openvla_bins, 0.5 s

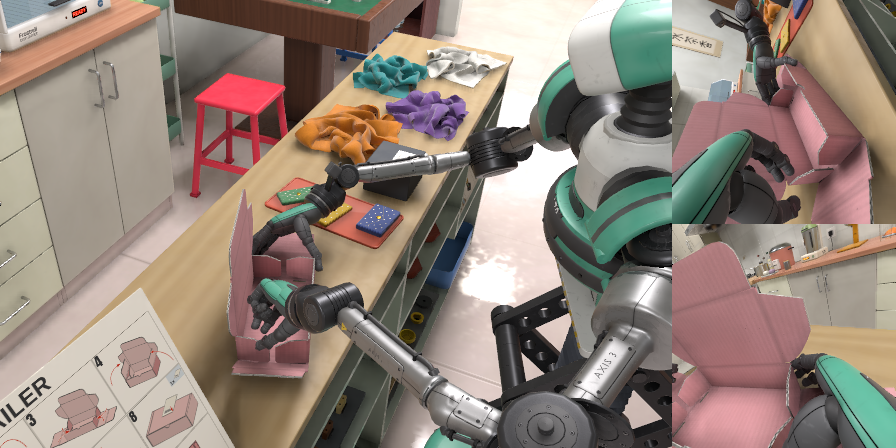R -103 79 1286, -7 94 -32, -100 -7 1, 96, tips 15 -23 117, 21 114 120, 4 113 122, -12 107 121, -28 105 101. L -117 175 1075, -61 64 47, 7 63 -77, 22, tips 15 -28 124, 23 -65 126, 6 -66 125, -10 -40 66, -22 -39 59. Base. Camera 873, 5 -80 -59

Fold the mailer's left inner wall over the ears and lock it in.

128 128 128 128 128 128 255 128 128 128 128 128 128 128 128 128 128 128 128 128 128 128 135 133 78 156 152 71 59 128 128 128 128 128 128 128 128 128 128 128 128 128 128 128 128 128 128
